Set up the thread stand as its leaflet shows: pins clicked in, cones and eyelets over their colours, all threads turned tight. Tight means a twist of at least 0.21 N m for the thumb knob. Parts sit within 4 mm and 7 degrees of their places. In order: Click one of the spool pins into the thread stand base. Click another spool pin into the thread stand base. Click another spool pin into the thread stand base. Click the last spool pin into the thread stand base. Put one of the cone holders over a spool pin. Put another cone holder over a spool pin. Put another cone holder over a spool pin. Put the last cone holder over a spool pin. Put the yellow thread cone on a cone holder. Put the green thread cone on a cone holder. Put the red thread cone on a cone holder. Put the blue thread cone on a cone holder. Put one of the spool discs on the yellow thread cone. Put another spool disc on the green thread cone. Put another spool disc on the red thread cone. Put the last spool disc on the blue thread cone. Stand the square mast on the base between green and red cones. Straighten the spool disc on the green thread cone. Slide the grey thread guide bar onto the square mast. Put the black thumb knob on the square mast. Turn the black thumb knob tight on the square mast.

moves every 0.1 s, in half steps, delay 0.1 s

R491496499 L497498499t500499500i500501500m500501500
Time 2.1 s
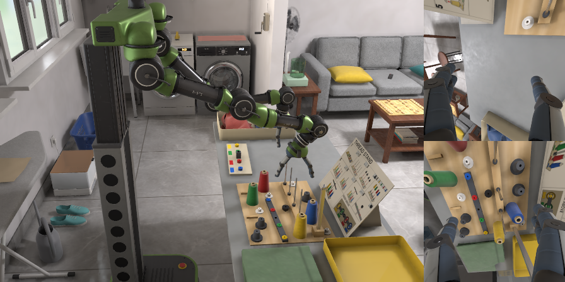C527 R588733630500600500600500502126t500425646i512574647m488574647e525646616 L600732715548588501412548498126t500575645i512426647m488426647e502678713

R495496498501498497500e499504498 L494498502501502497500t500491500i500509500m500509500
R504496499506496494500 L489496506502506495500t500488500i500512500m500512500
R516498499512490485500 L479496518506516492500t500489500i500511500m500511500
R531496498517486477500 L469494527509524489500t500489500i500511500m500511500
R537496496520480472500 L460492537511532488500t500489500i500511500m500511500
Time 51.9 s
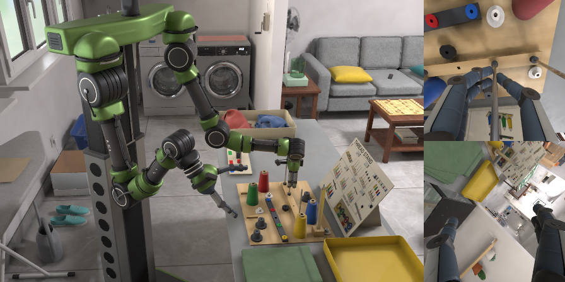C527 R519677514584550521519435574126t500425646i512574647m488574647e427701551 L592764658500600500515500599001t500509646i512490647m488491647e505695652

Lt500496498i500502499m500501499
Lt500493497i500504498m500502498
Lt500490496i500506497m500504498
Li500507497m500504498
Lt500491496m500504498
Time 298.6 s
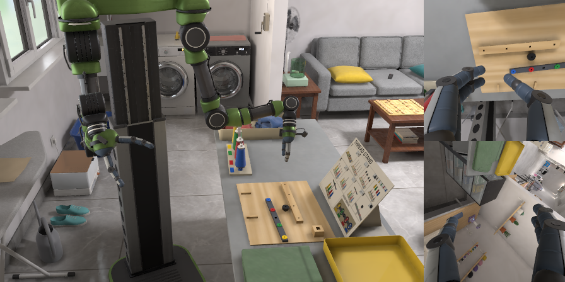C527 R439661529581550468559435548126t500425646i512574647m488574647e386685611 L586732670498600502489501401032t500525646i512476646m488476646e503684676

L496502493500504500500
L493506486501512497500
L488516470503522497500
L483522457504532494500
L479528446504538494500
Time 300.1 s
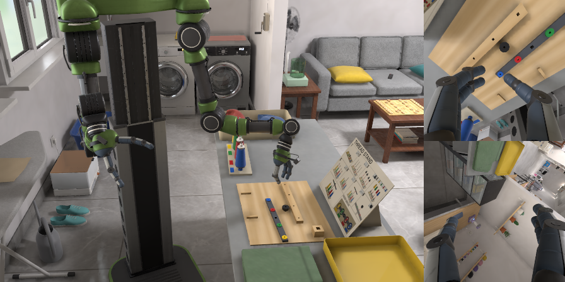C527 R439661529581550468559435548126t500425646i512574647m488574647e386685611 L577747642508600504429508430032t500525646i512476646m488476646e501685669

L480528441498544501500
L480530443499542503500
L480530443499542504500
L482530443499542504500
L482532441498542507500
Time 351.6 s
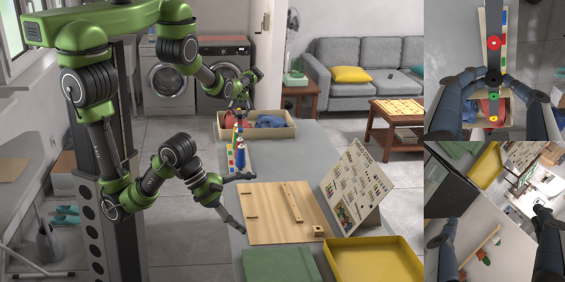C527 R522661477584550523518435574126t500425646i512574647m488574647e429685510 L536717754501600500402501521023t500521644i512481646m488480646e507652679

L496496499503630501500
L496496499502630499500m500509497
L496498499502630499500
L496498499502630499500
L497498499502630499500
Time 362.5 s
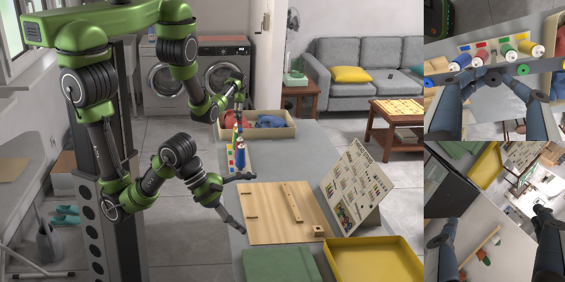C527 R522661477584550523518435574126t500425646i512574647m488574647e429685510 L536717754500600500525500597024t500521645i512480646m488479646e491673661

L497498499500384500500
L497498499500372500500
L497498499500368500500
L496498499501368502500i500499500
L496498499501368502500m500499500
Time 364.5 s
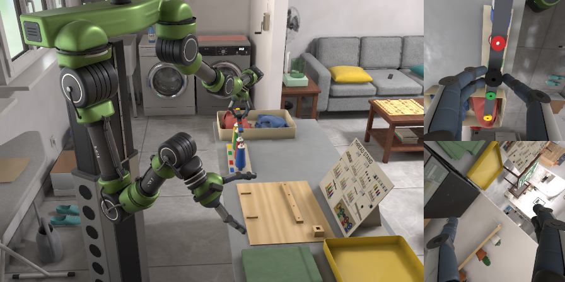C527 R522661477584550523518435574126t500425646i512574647m488574647e429685510 L536717754500600500400500504024t500522645i512480646m488480646e508649682

L497498499500628500500t500495499i500504499m500505499
L496498499502630499500t500494498i500505498
L496498499502630499500t500492497i500506498m500506498
L496498499502630499500t500491497i500506498m500507498
L497498499502630499500t500490497i500507498m500509497
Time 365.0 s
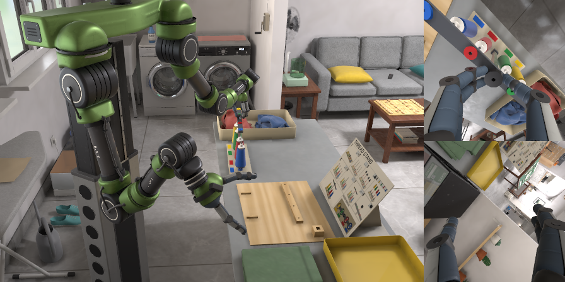C527 R522661477584550523518435574126t500425646i512574647m488574647e429685510 L536717754500600499445501583023t500521645i512481646m488480646e500665668

L497498499502630499500i500508498
L498498501502624499500t500489497i500509498m500510497
L498496501502588499500
L496498501502546499500
hold
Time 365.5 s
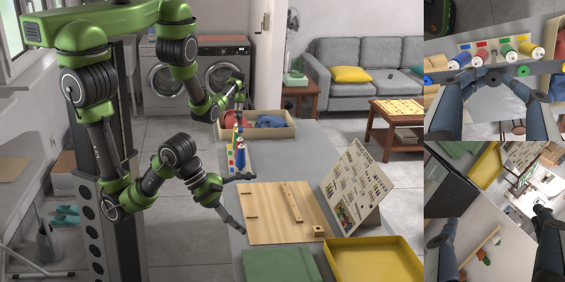C527 R521661477584550523518435574126t500425646i512574647m488574647e429685510 L536717754500600500526500597022t500520645i512481646m488481646e492672662

hold
hold
Lt500492497i500506498m500507498
L496498499500490500500t500497499i500502499m500502499
L496498499500454500500t500501500i500499500m500499500
L497498499500412500500t500502500i500498500m500498500
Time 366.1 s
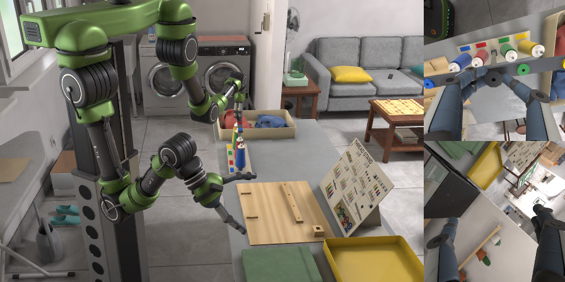C527 R522661477584550523518435574126t500425646i512574647m488574647e429685510 L536717754500600500526500597024t500521645i512481646m488480646e491673662

L497498499500382500500t500503500i500497500m500497500
L497498499500372500500
L497498499502368499500i500498500
L496496499503368501500i500498500m500499500
L496496499501368502500t500501500m500499500
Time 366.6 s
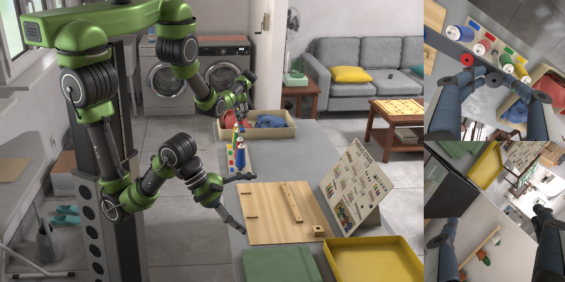C527 R522661477584550523518435574126t500425646i512574647m488574647e429685510 L536717754501600499442501582030t500524645i512477646m488477646e498668666

L496496499501368502500
L496496499500368500500i500499500
L496496499500376500500
L495496498500412500500
L495496498499454503500
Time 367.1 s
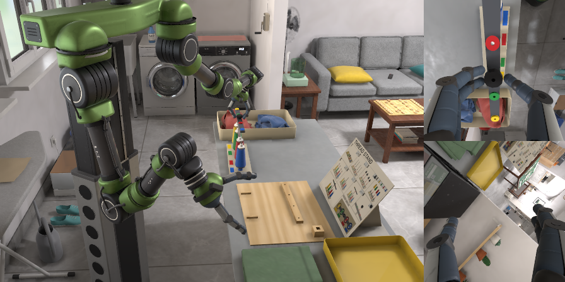C527 R522661477584550523518435574126t500425646i512574647m488574647e429685510 L536717754501600500400501499032t500525645i512476646m488476646e507652680

hold
hold
hold
L497498499501502497500t500497500i500504500m500504500
L497498499501504497500t500496500i500505500m500505500
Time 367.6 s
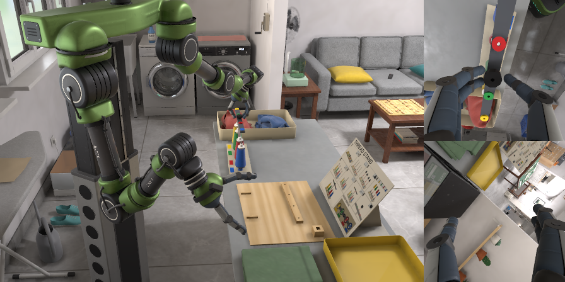C527 R522661477584550523518435574126t500425646i512574647m488574647e429685510 L536717754499600500401499487032t500525645i512476646m488476646e509646684

hold
L497498499500512500500i500501500m500502500
L498498501500548500500t500495499i500503499m500504499
L498498501500588500500
L497498499500618500500i500503499
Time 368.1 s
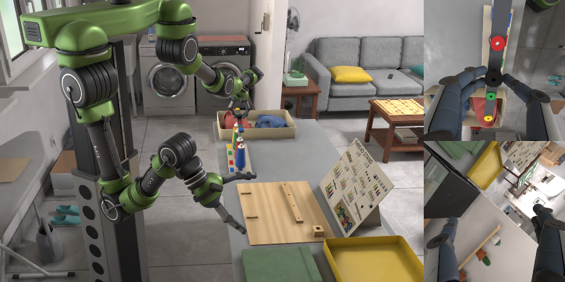C527 R522661477584550523518435574126t500425646i512574647m488574647e429685510 L536717754500600500400500504024t500521645i512480646m488479647e508649682

L497498499500628500500t500495498i500504499m500505498
L496498499503630501500t500493498i500505499m500506498
L496498499502630499500t500492497i500506498m500507498
L496498499502630499500t500491497i500507498m500508498
L496498499500630500500t500490496m500509497
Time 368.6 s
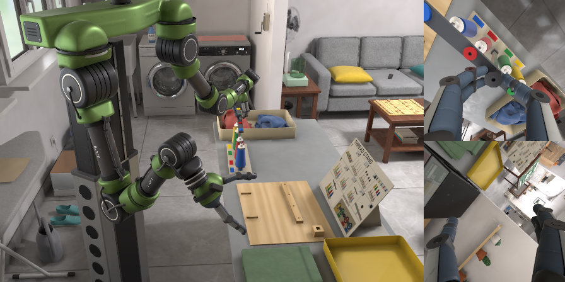C527 R522661477584550523518435574126t500425646i512574647m488574647e429685510 L536717754500600499445501584023t500521645i512481646m488480646e500665668

L497498499502630499500
L498496501502624499500t500489496i500509497m500510497
L498496501504588499500t500489497
Lt500491498i500507498m500509498
Lt500492498i500506498m500508498
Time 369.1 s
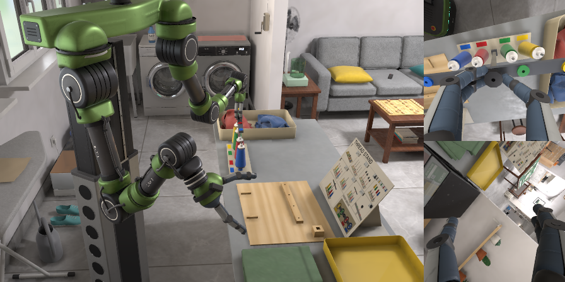C527 R521661477584550523518435574126t500425646i512574647m488574647e429685510 L536717754500600500526500597022t500520645i512481646m488480646e492672662

Lt500493498m500507498
hold
Lt500494498i500504499m500505498
Lt500498500i500501500m500502500
L496498499500490500500t500501500i500499500m500499500
L496498499498454501500t500502500i500498500m500498500
L495498498498412501500t500503500i500497500m500497500
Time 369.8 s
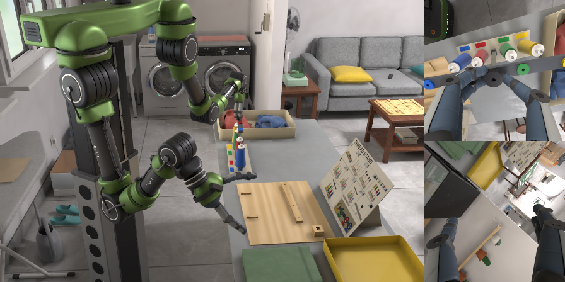C527 R522661477584550523518435574126t500425646i512574647m488574647e429685510 L536717754500600500527500596025t500522645i512480646m488479647e491673661

L497498499500384500500
L497498499500372500500m500498500
L498498501503368501500i500499500
L496498499501368502500i500499500
L496496499501368502500t500501500i500499500m500499500
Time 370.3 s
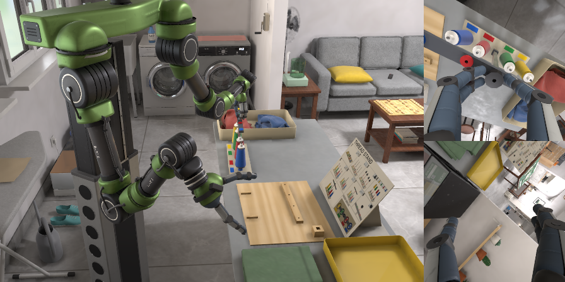C527 R522661477584550523518435574126t500425646i512574647m488574647e429685510 L536717754501600499451501587030t500524645i512477646m488476647e498668666

L496496499500368500500i500499500
L496496499500368500500
L495496498501376502500
L495496498501412502500
L495496498501454502500
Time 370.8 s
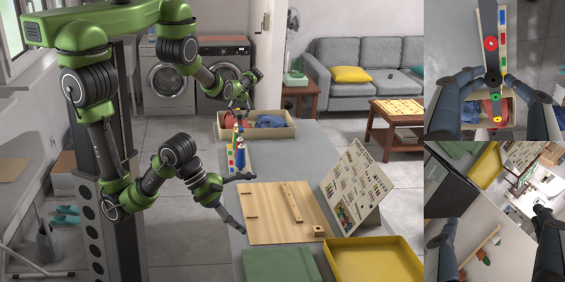C527 R522661477584550523518435574126t500425646i512574647m488574647e429685510 L536717754501600500400501507032t500525645i512476646m488475647e507652680

hold
hold
hold
hold
hold
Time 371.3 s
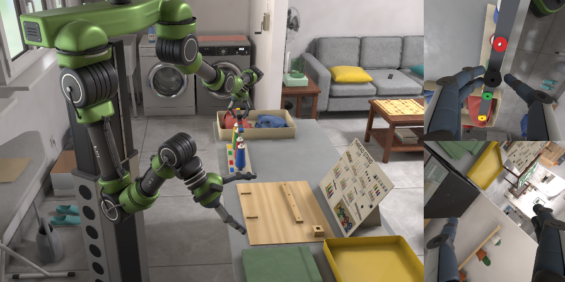C527 R522661477584550523518435574126t500425646i512574647m488574647e429685510 L536717753500600500401500487032t500525645i512476646m488475647e508647683

L498498501
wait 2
L497498499
hold
L497498499
hold
L497498499t500495500i500505500m500505500
L497498499500502500500
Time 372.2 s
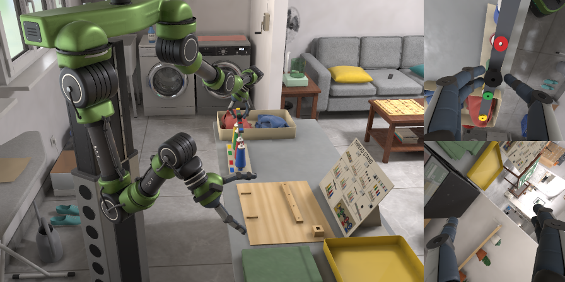C527 R522661477584550523518435574126t500425646i512574647m488574647e429685510 L536717754500600500401500487032t500525645i512476646m488475647e509646684

L497498499500504500500t500499500i500501500m500502500
L497498499500506500500t500495499i500504499m500505499
L497498499499528498500t500490496i500507497m500508497
L497498499499568498500t500487496i500510497m500510497
L497498499500604500500t500489496m500509497
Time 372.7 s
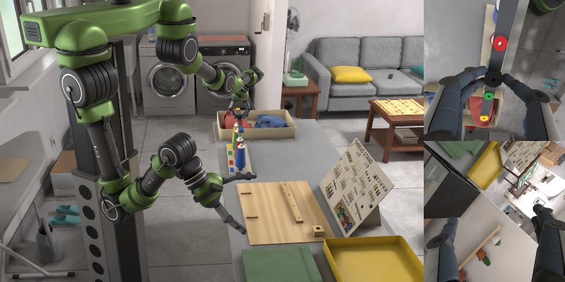C527 R522661477584550523518435574126t500425646i512574647m488574647e429685510 L536717754500600500400500493023t500521645i512480646m488480647e508647683

L496496499500624500500t500489496i500510497m500510497
L496496499502630499500
L496498499502630499500
L496498499502630499500
L496496499503630501500
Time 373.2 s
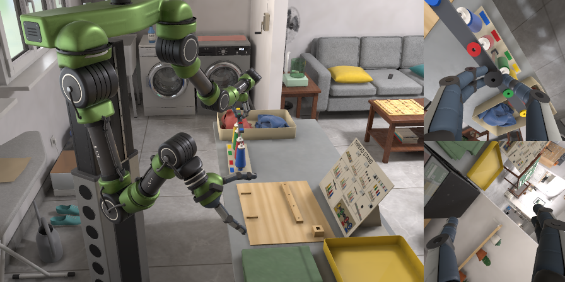C527 R522661477584550523518435574126t500425646i512574647m488574647e429685510 L536718754501600499430501571022t500520645i512481646m488481646e501664669

L497496499502630499500
L497498499502630499500
L498496501502608499500
L496496501502566499500
L496496501502528499500
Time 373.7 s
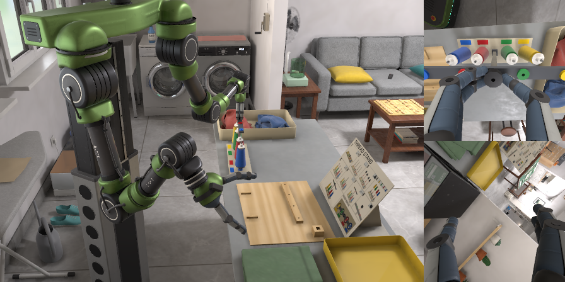C527 R522661477584550523518435574126t500425646i512574647m488574647e429685510 L537718754500600499517501599022t500520645i512481646m488481646e492672662

hold
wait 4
L495494498
hold
hold
hold
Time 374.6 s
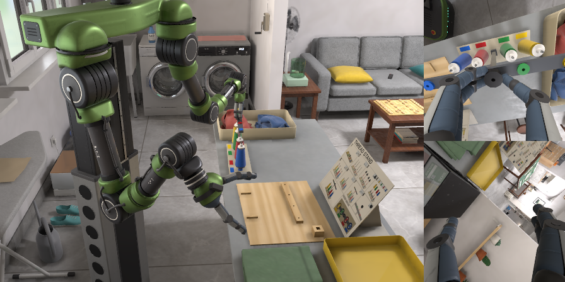C527 R522661477584550523518435574126t500425646i512574647m488574647e429685510 L536718754500600500529500596022t500520645i512481646m488481646e491673661

L497496499500498500500t500494499i500505499m500505499
L497496499500490500500t500501500i500501500m500501500
L496496499500454500500t500501500i500499500m500499500
L495496498500414500500t500502500i500497500m500497500
L497496499500384500500t500502500
L497498499500372500500
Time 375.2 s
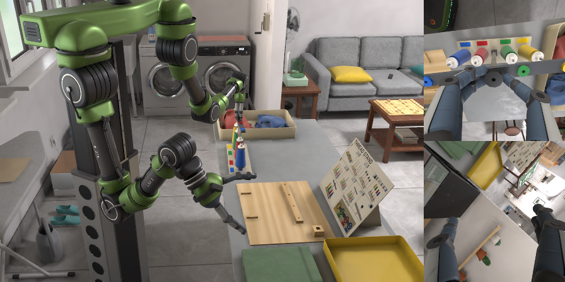C527 R521661477584550523518435574126t500425646i512574647m488574647e429685510 L536717754500600500514500599026t500522645i512479646m488479647e493672662

L498498501500368500500
L496498499501368502500i500499500m500499500
L496498499501368502500t500501500m500498500
L496498499501368502500i500499500
L496496499501368502500t500501500i500499500
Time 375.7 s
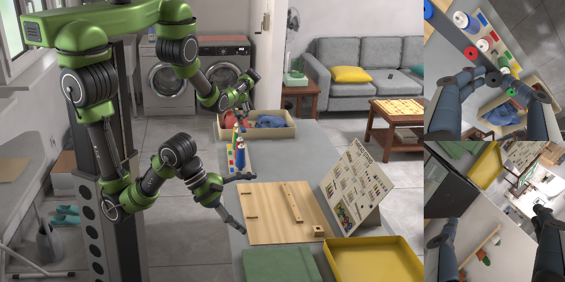C527 R522661477584550523518435574126t500425646i512574647m488574647e429685511 L536717754500600499421501562030t500524645i512477646m488477647e502662671

L495496498501376502500
L495494498501412502500
L495496498500454500500
hold
hold
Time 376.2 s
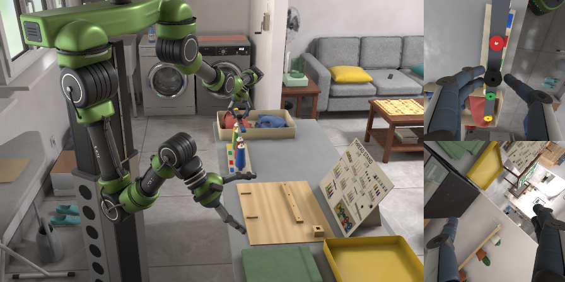C527 R522661477584550523518435574126t500425646i512574647m488574647e429685510 L536717754500600500401500489032t500525645i512476646m488475647e508647683

hold
hold
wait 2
L498500501
hold
hold
